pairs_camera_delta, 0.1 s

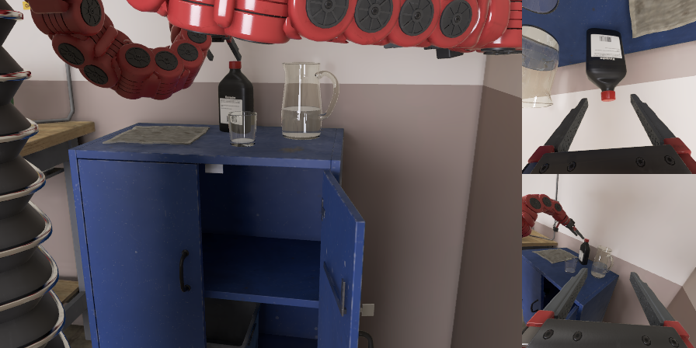R 297 -272 937, -31 -19 93, 93 -27 26, 80. L -111 -353 1398, 27 34 90, -94 -9 32, 80. Camera 1187, -1 -96 -27

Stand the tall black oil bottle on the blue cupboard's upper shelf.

R: position x=+0 y=+0 z=+0 | L: position x=+6 y=+2 z=+18
